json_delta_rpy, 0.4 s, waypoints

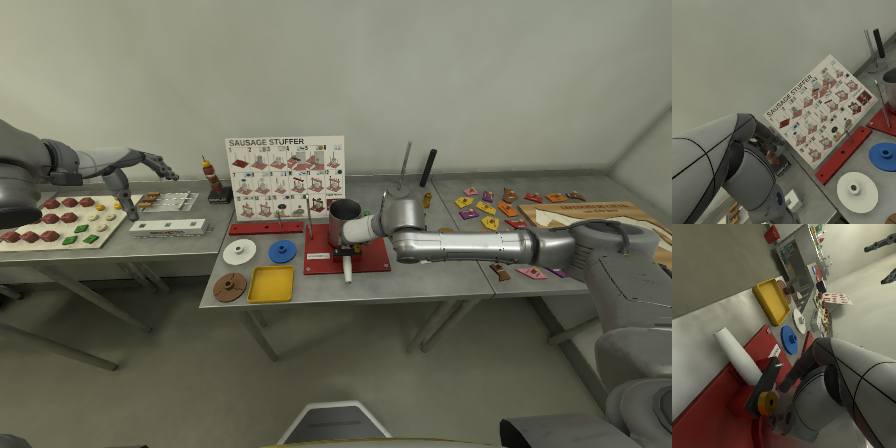R 587 -80 76, 47 0 -88, 1 100 0, 16, tips 15 28 134, 16 74 136, 7 47 79, -11 43 71. L 557 380 314, 17 -5 -98, -95 25 -17, 104, tips 9 10 133, 25 -112 135, 6 -113 135, -11 -113 131. Base. Head -3 46. Camera 136 -3 636, 69 -4 -72, -5 -100 0

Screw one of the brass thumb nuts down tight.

{"right": {"position": {"x": -28.9, "y": 0.7, "z": 0.2}, "rotation": {"roll": 0.0, "pitch": -0.4, "yaw": 0.0}, "thumb": {"thumb_x": 0.3, "thumb_y": 1.0, "thumb_z": -0.1}, "index": {"index_x": -0.2, "index_y": -0.3, "index_z": 0.0}, "middle": {"middle_x": 0.0, "middle_y": 0.1, "middle_z": 0.8}, "ring": {"ring_x": -0.1, "ring_y": -0.2, "ring_z": -0.5}}, "left": {"position": {"x": -1.1, "y": -1.2, "z": 1.0}, "rotation": {"roll": 0.0, "pitch": -0.1, "yaw": 0.0}}, "base": {"forward": 0.1, "left": 0.1, "turn_left": 0.0}}
